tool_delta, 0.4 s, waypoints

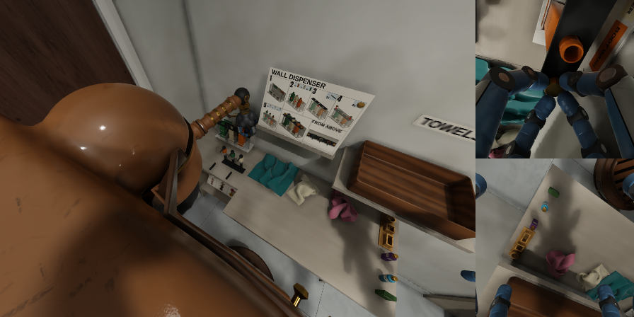R 641 477 -78, 0 100 0, -70 0 71, 195, tips 0 -110 179, 109 0 179, 0 109 179, -109 0 179. L 76 748 771, 19 98 4, -52 7 85, 18, tips 0 22 177, 22 -2 178, -4 -16 174, -15 3 175. Base. Head 45 53. Camera 945, 0 80 60, 100 0 0

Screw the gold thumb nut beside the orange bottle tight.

R500500500500500500500 L500500504500500500510t500502500i503501500m501493502r492500502 B500500500
